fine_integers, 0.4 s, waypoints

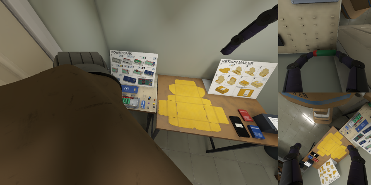R 278 58 600, 0 0 -100, 0 100 0, 126, tips 0 -74 146, 0 74 147. L -8 603 49, -15 12 -98, -62 -78 0, 60, tips 0 38 146, 0 -38 147. Base. Head 60 52. Camera 50 68 684, 30 53 -79, 87 -50 0
27798,5760,59993,4,31416,7,12610,0,-7439,14611,0,7365,14673,-770,60330,4867,-28955,10110,2833,5990,0,3819,14618,0,-3831,14661,0,0,0,10469,9160

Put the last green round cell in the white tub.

27836,5726,59981,3,31409,21,12610,0,-7436,14613,0,7360,14675,11539,51907,6300,-29411,10281,1109,4506,0,2800,14495,0,-2327,14458,-6,-7,2,10468,9156
